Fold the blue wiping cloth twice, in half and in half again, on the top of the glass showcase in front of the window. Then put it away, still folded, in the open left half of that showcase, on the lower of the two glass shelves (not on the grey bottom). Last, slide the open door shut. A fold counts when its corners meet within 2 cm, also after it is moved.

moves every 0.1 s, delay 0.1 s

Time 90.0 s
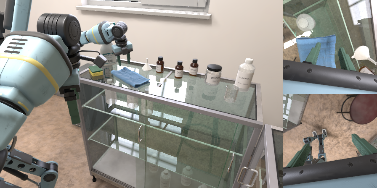C530 R456580365500600500529500404110e434561300 L476611533508598519591486539047e400578543

L495501499501525500500e488499510
L494501499502528500500e488500510
L494502499502530500500e488503510
L495501499502531500500e486501510
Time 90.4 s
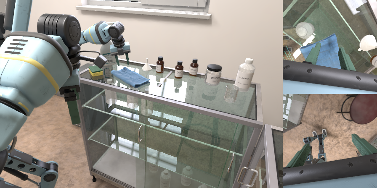C530 R456580365500600500529500404110e434561300 L474611532514597518599486502047e395578547

L494502499502531501500
L494500499502531501500
L494503499502530501500
L494502499502529500500
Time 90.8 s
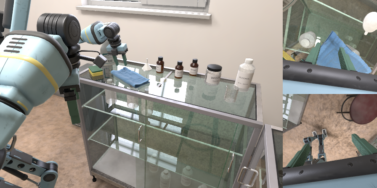C530 R456581365500600500529500404110e434560300 L471612532520597513589487456047e390579551

L494504500502528500500
L495510500501522500500
L495517500500515500500
L497520500500508500500
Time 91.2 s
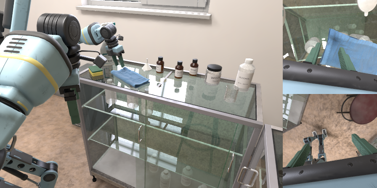C530 R456580365500600500529500404110e434560300 L469615532524597507567489426047e385583554

L499519500500503500495
L500513498
L501506498500500500482
L503503496e502497499
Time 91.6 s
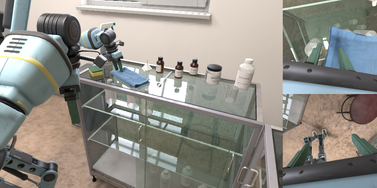C530 R456580365500600500529500404110e434560300 L468621531525597505563488423035e384585554

L504502495500500500483
L505501494
L505502495500500501493
L505502495500499501494
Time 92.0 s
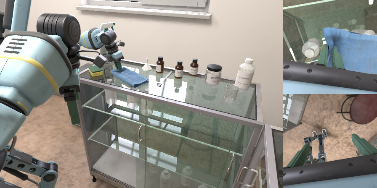C530 R456580365500600500529500404110e434561300 L470621529525597505562488423008e386584553

L504501496
L503502497500500500500
hold
hold
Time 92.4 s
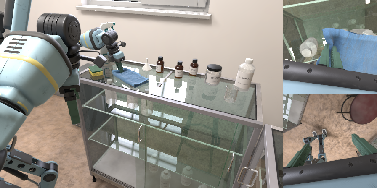C530 R456580365500600500529500404110e434561300 L472621528525597505563488423007e388584553

L501497498e503502499
L503492496
L505484494
L508475491
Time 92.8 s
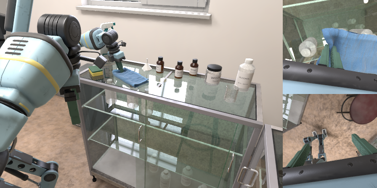C530 R457580365500600500529500404110e435562300 L472619527524597505563488423007e390583551

L510475486500499501500
L513475484
L516478481
L517480479
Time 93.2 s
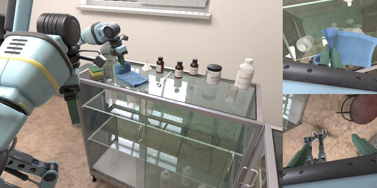C530 R456580365500600500529500404110e435562300 L477608521524597505564489424007e398578545

L518485477500499501500
L518489476
L519497475
L519503476500499500500e518495478
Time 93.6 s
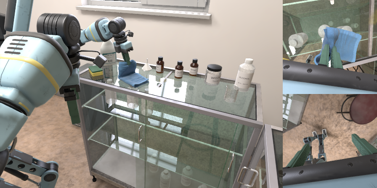C530 R456580365500600500529500404110e435562300 L485602510522597505564489424007e407575535

L518511477499499501500
L517516479
L515520482
L512522485500499500500
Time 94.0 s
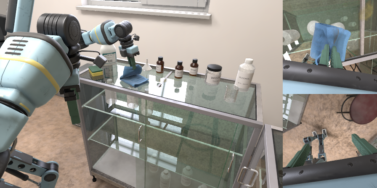C530 R456580365500600500529500404110e435562301 L493607500521598505565490425007e414576527

L508517489
L505511493
hold
L500502499
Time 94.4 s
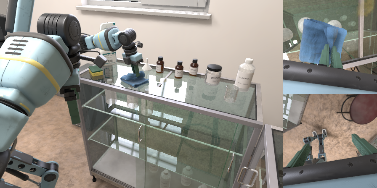C530 R456580365500600500529500404110e435562301 L496614496521598505566490425007e416579524

L500500500
hold
L500500500
L501502499
L502505498499500500527
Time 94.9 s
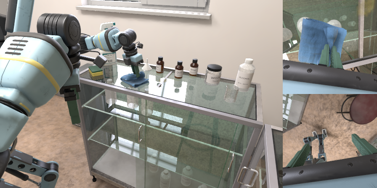C530 R456580365500600500529500404110e435562301 L496614496521598505566490425007e416579524

L504506496499500501500
L505505494
L505502494
L505499495
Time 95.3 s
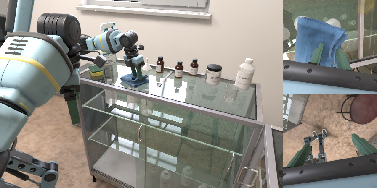C530 R456580365500600500529500404110e435562301 L498616494520598504566490425034e418580522

L504493496
L502488498500500500517
L501483500499501502500
L501482502499502504500
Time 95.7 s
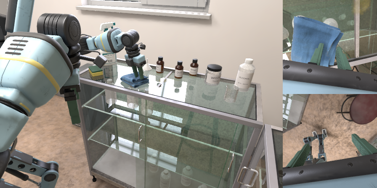C530 R456580365500600500529500404110e435562301 L499612493520598504566490425046e420577519

L503485505500503507500
L505491506500503510500
L504496504500503509500
L502498502500502506500
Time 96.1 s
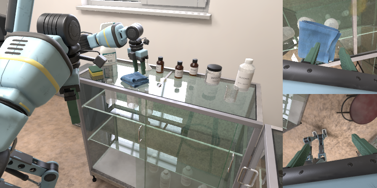C530 R456580365500600500529500404110e435562301 L501607495508600502563496423051e424573507

hold
hold
hold
L497503503500501501500
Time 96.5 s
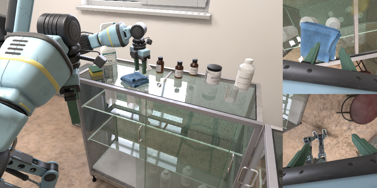C530 R456580365500600500529500404110e435562301 L501607495504600502562499422051e425572504

L492506506
L486510509499500502500
L483514510498499503500e492507528
L487517508
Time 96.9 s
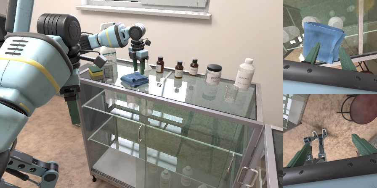C530 R456580365500600500529500404110e435562301 L497610498502600501562499422051e422575513

L493518504499500501500
L497519501
L499516500500500501500
L500513500
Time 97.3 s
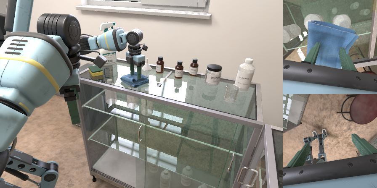C530 R456581365500600500529500404110e435562300 L494618500501600500562499422051e420580518

L500508500
hold
hold
L499504499500503500500
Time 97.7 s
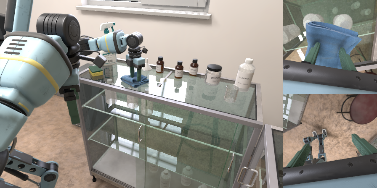C530 R456580365500600500529500404110e435562300 L494620500500600500562500422050e420580518

L497504498500506500500
L494504496500509501500
L491504494500513501500
L489504492499517500500
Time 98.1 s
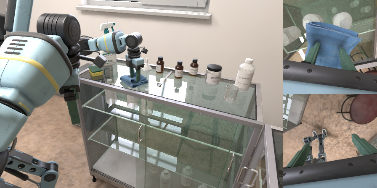C530 R456580365500600500529500404110e435562300 L492620498500600500553500416050e419581520

L488504491499519501500
L488504492500519501500
L488504492500519501500
L488504492500519501500e496500507
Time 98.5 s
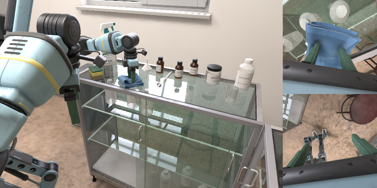C530 R456580365500600500529500404110e435562300 L487620495501600500528500404050e417582524

L488504491500519501500
L488503491500519501500
L488503492499519501500
L488504492499519500500
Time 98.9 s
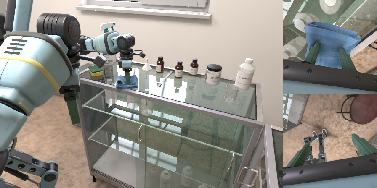C530 R456580365500600500529500404110e435562300 L482619491500600500500500400050e415582527

L488504491500519500500
L488503491500519501500
L488503491500519501500
L489504492500518501500
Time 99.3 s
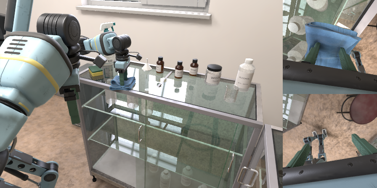C530 R456580365500600500529500404110e435562300 L477619488501600500472500404051e414583529

L489503492500517501500e498500503
L491502493500514501500e497498503
L494500495500510501500
L496495497500505500500
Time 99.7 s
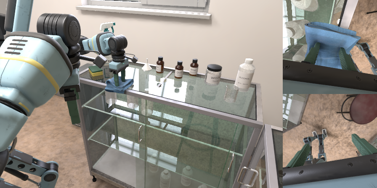C530 R456580365500600500529500404110e435561300 L473619484500600500451501413051e413582530

L498489497501502499525e500489499
L498483495505500498500e500477496
L497482493508500496500e500472493
L497485490512499493500e501476491
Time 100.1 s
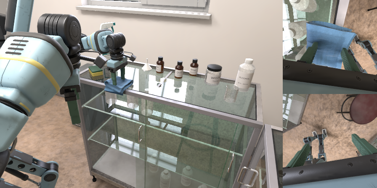C530 R456580365500600500529500404110e435562301 L472614483503600506449506414075e413574528

L497490489515499492500e502475487
L496493489516499492500e503473483
L496491488516498491500e502471481
L496492488516498491500e501471479
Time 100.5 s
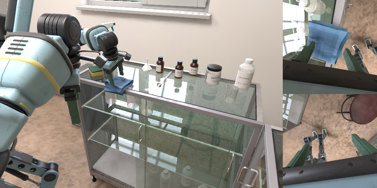C530 R456580365500600500529500404110e435562301 L471609478514595528453531417076e414563521

L496492488516499491500e503475475
L496495489516499491500e502475472
L497497490516498491500e503478469
L497503491516498492500e506489471
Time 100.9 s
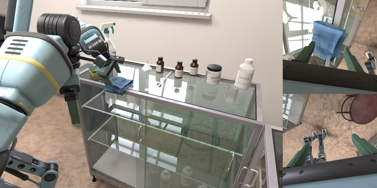C530 R456580365500600500529500404110e435562300 L469607473526582551461557427076e415552509

L497509491515499492500e508496471
L498514492514499492500e507496470
L498514494513499493500e505494468
L499511496510499495500e504497475
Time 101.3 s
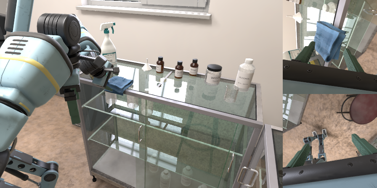C530 R456580365500600500529500404110e435562300 L468611469534565568471576442076e418549496

L499507497506500497500
L499504499503500498500
hold
hold
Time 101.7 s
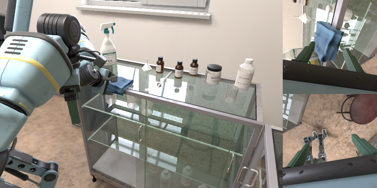C530 R456580365500600500529500404110e435562300 L467613468537557574475582449076e419550492

hold
L501507501
L502515503
L505523507
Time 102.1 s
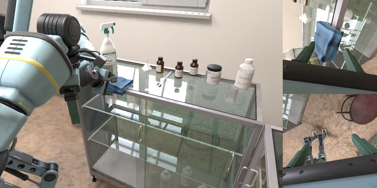C530 R456580365500600500529500404110e435562300 L468616468536557574475582449076e420552492

L507525510
L509519516
L510510520
L509500519
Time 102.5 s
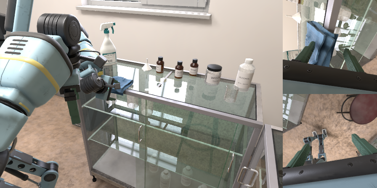C530 R456580365500600500529500404110e435562300 L471624474536557574475582449076e422557496

L507493515
L504485509e493488506
L502480504500500500495
L500480500
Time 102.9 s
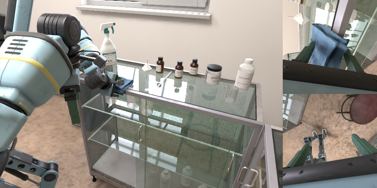C530 R456581365500600500529500404110e435562300 L474620480536557574475582449076e419553499

L500484498500500500478
L499493497
L498500496500500500472
L498505496
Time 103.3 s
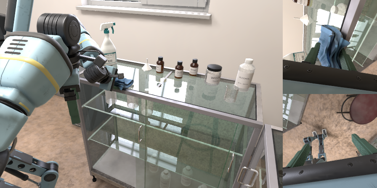C530 R456580365500600500529500404110e435562300 L473615479536557573475582448043e418551499

L498507495500500500473
L497506495
L497504495499500501492
L497496494497500502495
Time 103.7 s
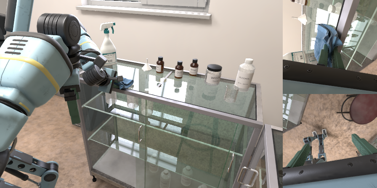C530 R456580365500600500529500404110e435562300 L472617477536557573475582448010e419552497

L496488492496500502495
L495480491495500502495
L496476490494500503500
L497479492494499503500e493488502
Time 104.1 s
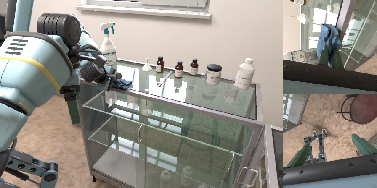C530 R456580365500600500529500404110e435562300 L471611473535563570473578443009e417549499

L498487496496499502500
L499494498498500501500
hold
hold
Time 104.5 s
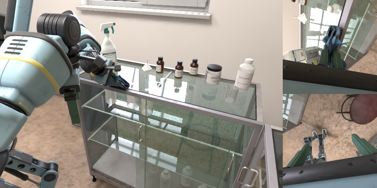C530 R456580365500600500529500404110e435562300 L470606471533567567471574440009e416546499

L500500500
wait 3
Le502505503
Le504511507
L500500500e506515509
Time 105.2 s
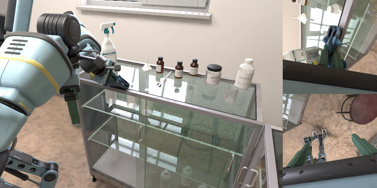C530 R456580365500600500529500404110e435562300 L470606471533567567471574440009e417548500

L499500498e505512505
L496501494499500501500e502502497
L492502487e499493490
L487502479498500500500e499491484
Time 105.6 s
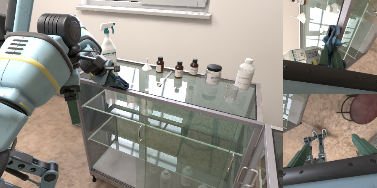C530 R456580365500600500529500404110e435562300 L468606469532567567471574440009e418550499

L483505472498500501500e503498481
L481509467498500501500e508508480
L481515466e510512477
L484523471
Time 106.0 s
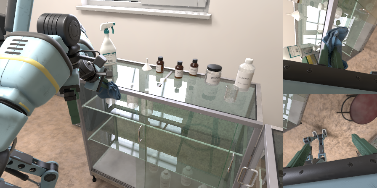C530 R456580365500600500529500404110e435562301 L460611455532568565470573438009e420552490

L489531476499501501500
L495540483500502500500e513529482
L499545487e515541488
L501548490501501499500e514546488
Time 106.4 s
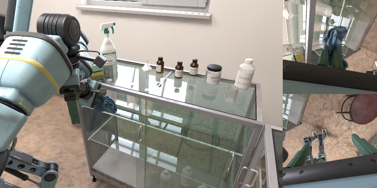C530 R456581365500600500529500404110e435562300 L457627447533568565470574439009e426564482

L502549491502502499500e511545488
L501550490e508550489
L501550491501502499500e505552491
L502549491501502499500e501550490
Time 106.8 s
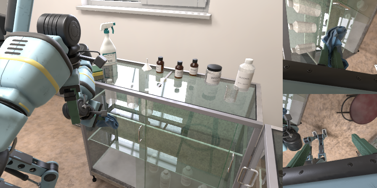C530 R456580365500600500529500404110e435562300 L458649443536565567470576442009e429586477

L501550491501502499500e497552490
L501549491502503499500e494550489
L500549494502504499500e492545490
L499549497502506498500e490541493
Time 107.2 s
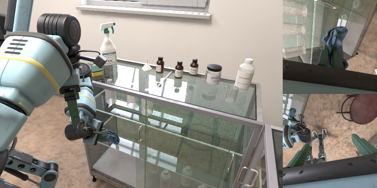C530 R456581365500600500529500404110e435562300 L459671439539562568469578446009e427607472

L498548501502508497500e489537497
L497548505503510497500
L496548508504512497500
L496547510504514496500e486532505
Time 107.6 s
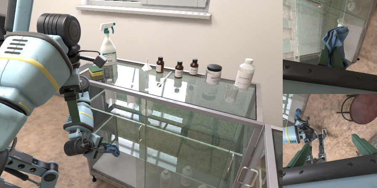C530 R456580365500600500529500404110e435562300 L458693441551557564466582455009e422622471

L495547511505514496500e480540511
L495547512505514496500e476542513
L495543510504513496500e475538512
L496536508503511497500e476532511
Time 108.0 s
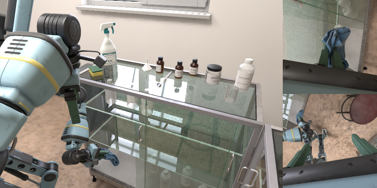C530 R456580365500600500529500404110e435561300 L456713446567549556464587467009e412639476

L497527506503508498500e480524508
L498518505502506499500e487515505
L499510503501504499500e493508503
L500504502
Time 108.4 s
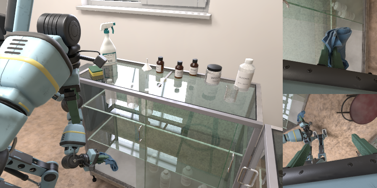C530 R456580365500600500529500404110e435561300 L455722448573546551463589473009e406647478

hold
L501499500501500500500
hold
hold
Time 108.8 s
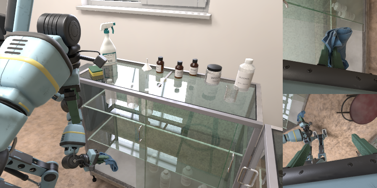C530 R456580365500600500529500404110e435562300 L455722448573546551463589473009e406647478

L500500500501501500500
hold
hold
hold
